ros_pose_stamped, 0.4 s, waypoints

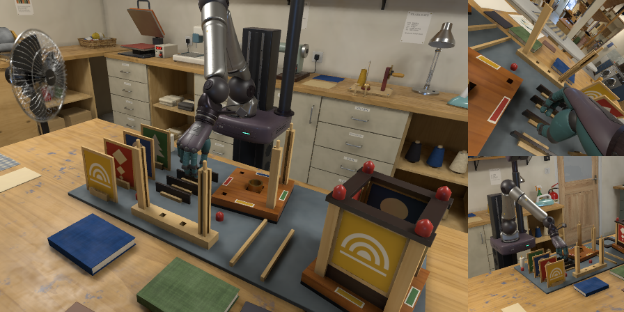R 549 138 58, 0 0 -100, 100 1 0, 20, tips 15 29 125, 24 64 125, 6 65 125, -10 40 66, -21 39 60. Base. Camera 1188 607 493, -79 -44 -44, -50 86 5
pose: {position: {x: 0.5487, y: 0.1377, z: 0.0576}, orientation: {x: -0.704, y: -0.710, z: 0.001, w: 0.001}}
gripper: {position: 0.0205}
thumb: {thumb_x: 0.0151, thumb_y: 0.0289, thumb_z: 0.1246}
index: {index_x: 0.0236, index_y: 0.0641, index_z: 0.1253}
middle: {middle_x: 0.0065, middle_y: 0.0646, middle_z: 0.1252}
ring: {ring_x: -0.0099, ring_y: 0.0402, ring_z: 0.0664}
little: {little_x: -0.0208, little_y: 0.0389, little_z: 0.0596}
base: {forward: 0.0000, left: 0.0000, turn_left: 0.000}

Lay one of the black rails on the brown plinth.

pose: {position: {x: 0.5487, y: 0.1371, z: 0.0380}, orientation: {x: -0.704, y: -0.710, z: 0.001, w: 0.000}}
gripper: {position: 0.0199}
thumb: {thumb_x: 0.0150, thumb_y: 0.0290, thumb_z: 0.1247}
index: {index_x: 0.0236, index_y: 0.0639, index_z: 0.1247}
middle: {middle_x: 0.0065, middle_y: 0.0643, middle_z: 0.1255}
ring: {ring_x: -0.0100, ring_y: 0.0403, ring_z: 0.0668}
little: {little_x: -0.0208, little_y: 0.0391, little_z: 0.0590}
base: {forward: -0.0007, left: 0.0006, turn_left: 0.000}
